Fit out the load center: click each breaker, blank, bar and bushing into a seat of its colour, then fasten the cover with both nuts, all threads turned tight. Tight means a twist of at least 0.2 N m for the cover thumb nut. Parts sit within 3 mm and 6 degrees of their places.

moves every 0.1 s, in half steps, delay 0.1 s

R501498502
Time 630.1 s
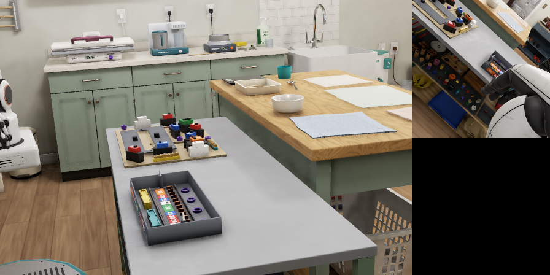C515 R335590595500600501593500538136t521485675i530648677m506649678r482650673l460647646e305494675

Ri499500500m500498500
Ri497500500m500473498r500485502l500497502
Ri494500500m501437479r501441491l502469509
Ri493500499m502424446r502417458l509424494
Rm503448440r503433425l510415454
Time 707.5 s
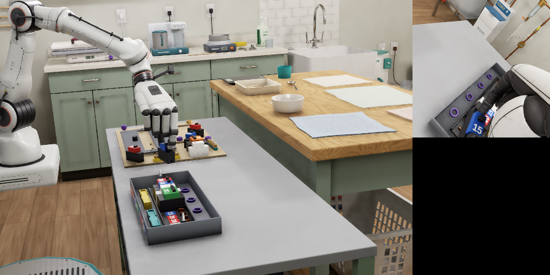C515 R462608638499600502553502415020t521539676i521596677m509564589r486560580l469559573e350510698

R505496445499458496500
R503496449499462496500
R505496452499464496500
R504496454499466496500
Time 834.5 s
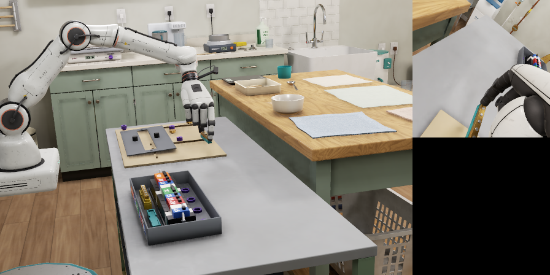C515 R491622714503600502528501404058t520513677i522620678m509564589r486560580l469559573e383529715

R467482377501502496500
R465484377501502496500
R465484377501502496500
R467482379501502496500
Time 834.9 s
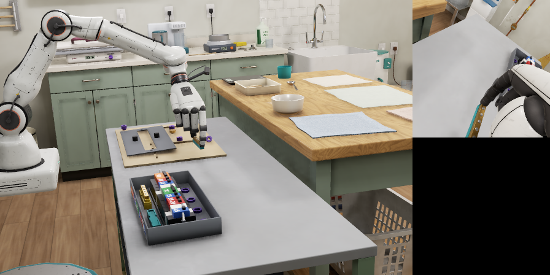C515 R484619687506600504527503404056t520514676i522618678m509564589r486560580l469559573e372519703

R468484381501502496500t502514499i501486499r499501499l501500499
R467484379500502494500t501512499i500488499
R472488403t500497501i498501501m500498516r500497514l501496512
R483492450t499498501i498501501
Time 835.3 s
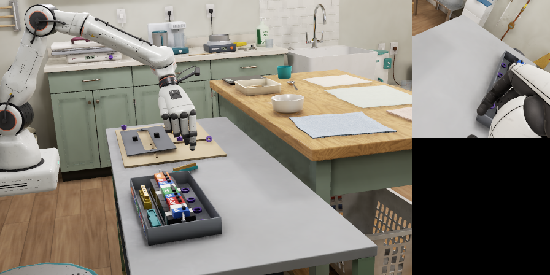C515 R478616661509599506527503404022t522537675i523595676m509564590r485560580l469559572e363513694

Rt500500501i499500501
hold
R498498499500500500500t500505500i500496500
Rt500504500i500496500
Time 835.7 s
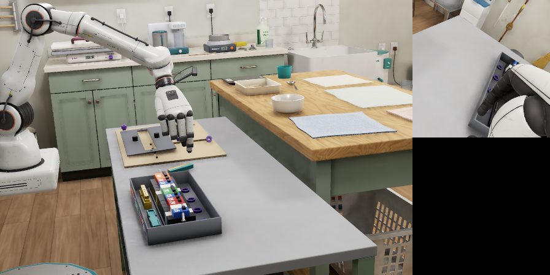C515 R477615658510599506527503404023t522535676i521597678m509562605r486557594l469555584e361513692

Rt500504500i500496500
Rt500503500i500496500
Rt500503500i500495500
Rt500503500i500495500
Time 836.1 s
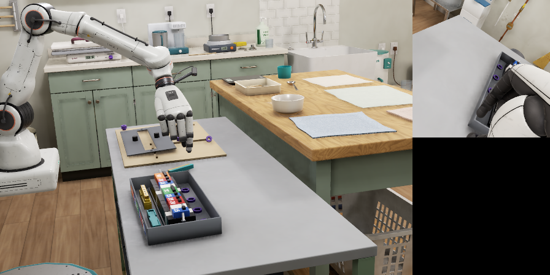C515 R476615657510599506527503404016t522540676i522592678m509562605r486557594l469555584e361513692

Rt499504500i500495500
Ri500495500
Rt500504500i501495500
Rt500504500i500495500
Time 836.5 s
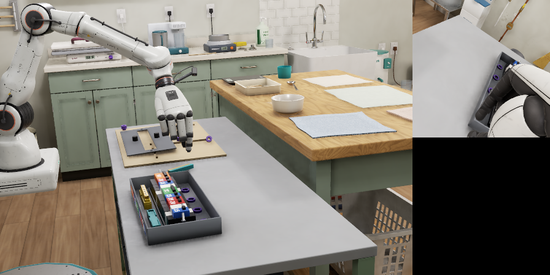C515 R476615658510599506527503404009t521544676i522586678m509562605r486557594l469555584e361513692

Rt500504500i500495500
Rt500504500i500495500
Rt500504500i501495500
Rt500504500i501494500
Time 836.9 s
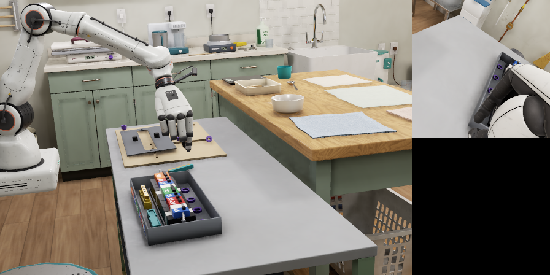C515 R476615658510599506527503404001t521549676i523580678m509562605r486557594l469555584e361513692

Rt500504500i501494500
Rt500504500
R496500505499492502500t500496500i499509499
R494504513499480504500t500489500i497521501
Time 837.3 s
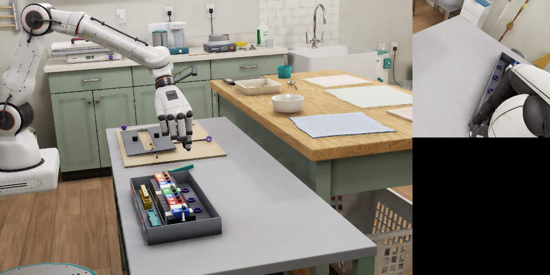C515 R476615658509599506527503404000t522554677i524574679m509562605r486557594l469555584e361513692

R493508519496468505500t500484500i498521499
R494508523496456507500t500482500i499518499
R493510527494450509500t500482500i500515499
R493508525492446508500t500483500i500517500
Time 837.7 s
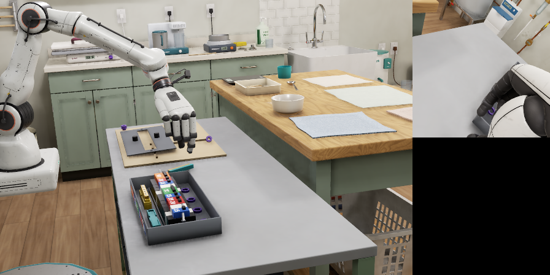C515 R475618662502600505552503415025t521535677i522599678m509562605r486557594l469555584e359511692

R491508525492446508500t500483500i500517500
R491508525492444508500t500483500i500517500
R491508525492444506500t500482500i500517500
R491508525490444506500t500486500i500513500
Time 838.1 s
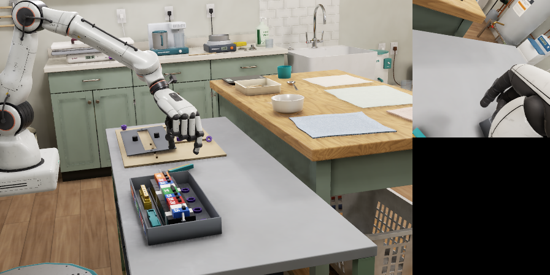C515 R473620667495600497582502443058t521512677i522622678m509562605r486557594l469555584e355510693

R492506523489446503500
R492506523489446501500
R490508522491448502500
R490508520492452500500
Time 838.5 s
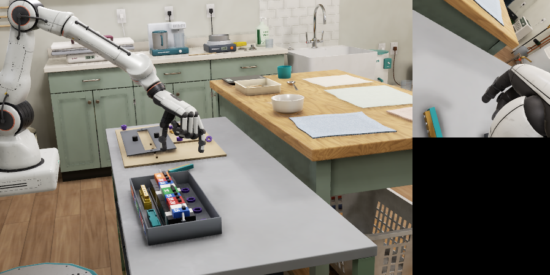C515 R472622672496599485598501481074t521501677i522631678m509562605r486557594l469555584e351509692

R491506518492456498500
R489506516494462498500
R492506514494466498500
R492506514494466498500
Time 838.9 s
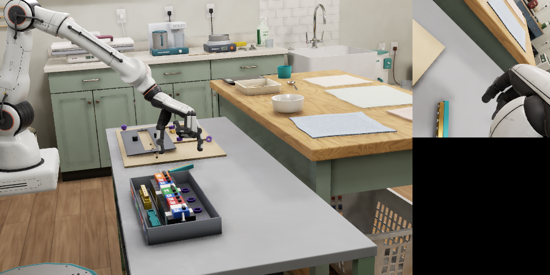C515 R470623675502597478599501512075t521501677i522631678m509562605r486557594l469555584e349508692

R491506516494466498500
R491506516496468499500
R492508514497468497500
R492508514497468497500
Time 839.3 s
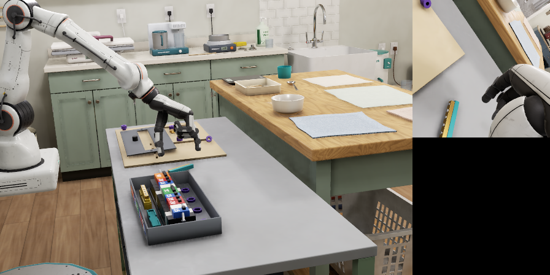C515 R469625678509596474593501537075t521501677i522631678m509562605r486557594l469555584e348508692

R491510516495466496500
R491512518495468495500
R491518516499476496500
R492518512501484498500
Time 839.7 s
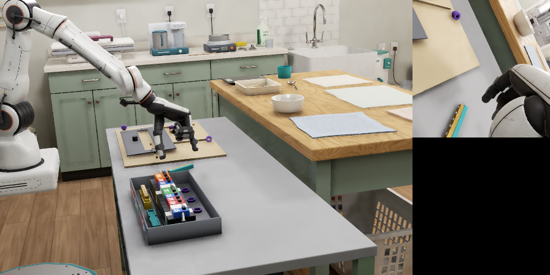C515 R468628682519594473582500558075t521501677i522631678m509562605r486557594l469555584e348508691

R496512507500492500500
R498504501
hold
hold
R498512499
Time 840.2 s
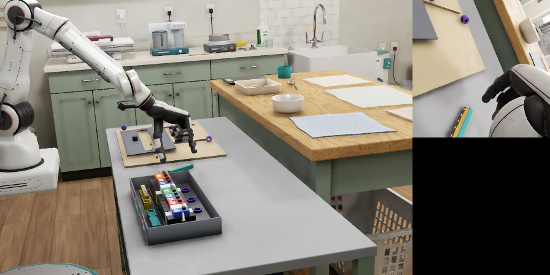C515 R468630683521594474579500562075t521501677i522631678m509562605r486557594l469555584e349508691

R498524499
R498532499
R500532500i500499500
R501536498t500505501i500495501m500499499r500500499l501500499
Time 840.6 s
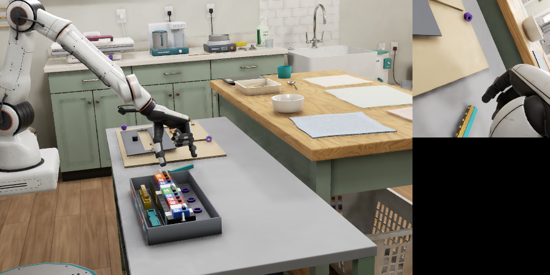C515 R467635683520594474579500562075t521501677i522631678m509562605r486557594l469555584e352509690

R501532496t500502500i500499500m499499500r500499500l501500500
R501522496t500505500i500495500m500500499r500500499l501501499
R500510500t500509500i500490500m500500496r500500496l500501497
R498504499t500498500i500502500m500500501r500500501l500500501
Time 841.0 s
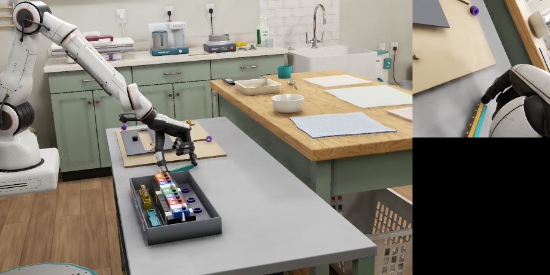C515 R468641682520594474579500562069t521505677i521628678m509562605r486557593l470555584e356511689

Rr500500502
R498504499t501495500i500506500
hold
Ri501503500
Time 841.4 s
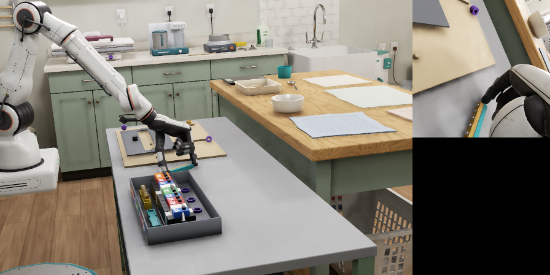C515 R468642682521594474579500562070t520504677i521629678m509562606r486557594l470555585e357511689

R498500499i501501500
R498498499t501505500i501495500m500500498r500500498l500500498
Rt501511501i501489501m500499495r500500496l501500496
Rt501513501i501487501r500500496l501501496
Rt501512500i501488500m500500495r500500496l501501496
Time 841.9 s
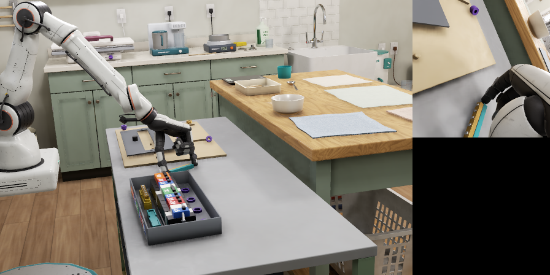C515 R468641682521594474579500562066t521507677i521627678m509561603r486557592l470555583e356511689

Rm500500495r500500496l501501496
Rm500500496r500501496
Rt501512500i501488500m500500496r500501496l500501497
R498496501t501513500m500500496r500501496l500501497
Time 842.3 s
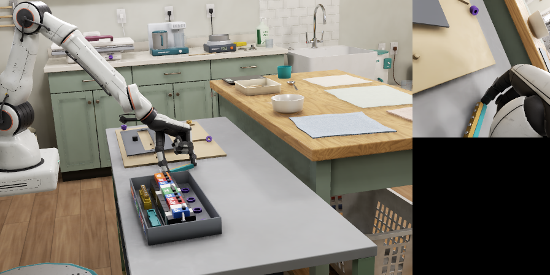C515 R468641682521594474579500562063t521508677i522625678m509561597r486557586l470557578e356511689

R498478499m500500496r500501496l500501497
R500456500i500488500m500501496r500501496l500501497
R502452499509500505500
R501462496519500513500m500502498r499502498l500501498
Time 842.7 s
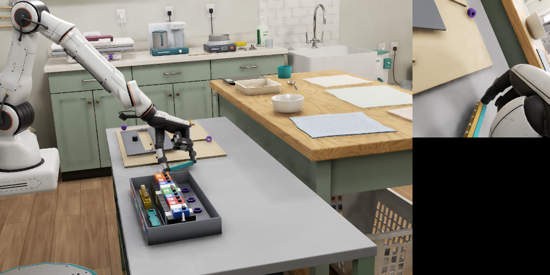C515 R468637682521594474579500562063t521509677i522625678m509561592r486558582l470558574e354510690

R503470490527500522500
R505472489532500527500
R505476489534502528500
R503476490534502528500
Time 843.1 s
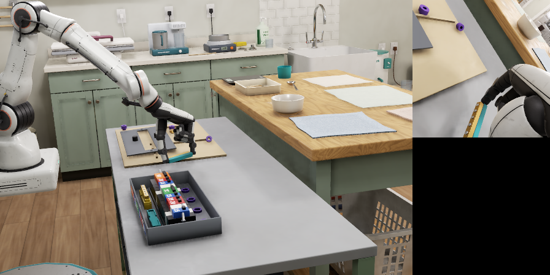C515 R468630683507599492578499562064t521509677i521625678m509563590r486560580l469559572e357511686

R502480492534500528500
R504486495534500526500
R505502495534500526500
R504518495534500528500
